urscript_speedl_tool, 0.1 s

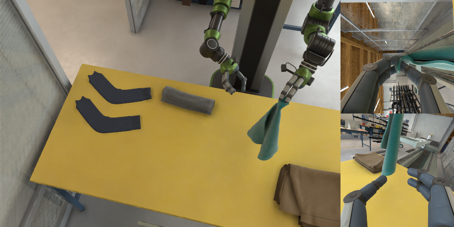R 262 1253 792, 26 19 -95, -90 -31 -31, 41, tips 0 -30 145, 12 28 146, -12 28 146. L 376 1013 596, -64 3 -77, 10 99 -5, 0, tips 0 8 146, 12 -3 147, -12 -3 147. Base. Camera 2328, -3 88 47, 100 3 0

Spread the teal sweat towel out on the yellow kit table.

speedl(in_tool([-0.049, 0.004, -0.012, -0.12, 0.05, 0.46]), a=5) # right
rq_move(172) # right
set_thumb([0.000, 0.000, 0.000]) # right
set_index([0.000, 0.000, 0.000]) # right
set_middle([0.000, 0.000, 0.000]) # right
speedl(in_tool([0.036, -0.021, -0.028, -0.09, 0.08, -0.12]), a=5) # left
rq_move(255) # left
set_thumb([0.000, 0.000, 0.000]) # left
set_index([0.000, 0.000, 0.000]) # left
set_middle([0.000, 0.000, 0.000]) # left
set_base([0.000, 0.000, 0.00])
